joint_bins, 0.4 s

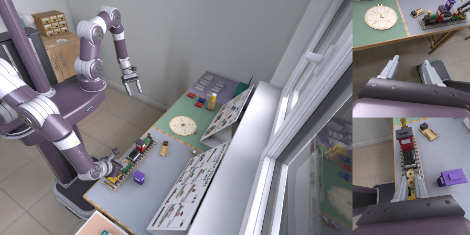R joints -4 24 83 50 -107 -49 -149, 399 -1 68, 0 72 -70, 100 0 0, 21. L joints 99 21 44 107 49 48 9, 154 411 154, 62 -29 -73, -43 -90 -1, 62. Torso joints 722. Base. Camera 826 -364 891, -31 67 -68, 86 49 9

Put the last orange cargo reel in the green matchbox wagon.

128 135 127 123 129 128 126 43 128 128 128 128 128 128 128 169 128 128 128 128
